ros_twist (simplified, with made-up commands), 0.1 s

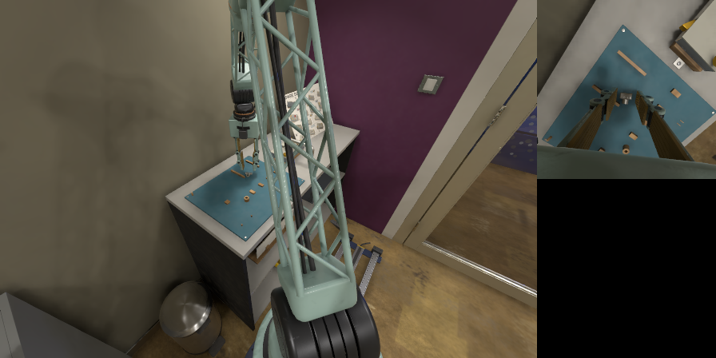R 587 -442 52, 0 0 -100, -86 -51 0, 47. Head -53 39. Camera 31 141 618, 46 -62 -63, -80 -60 0

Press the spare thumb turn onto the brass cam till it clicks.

twist: {linear: {x: -0.001, y: -0.005, z: -0.090}, angular: {x: 0.00, y: 0.00, z: 0.00}}
gripper: {position: 0.044}
head: {pan: 0.00, tilt: 0.00}
